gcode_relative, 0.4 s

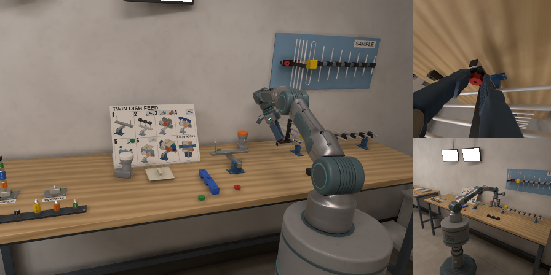R 541 -475 100, -48 -21 -85, 42 -91 -1, 25. Base. Camera -312 943 631, 67 -67 -33, -69 -72 5

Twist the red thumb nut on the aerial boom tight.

G91 G1 X-0.8 Y0.2 Z0.3 A-0.1 B0.0 C-1.7 S35.9
M100 (base) 0.0 0.1 0.0
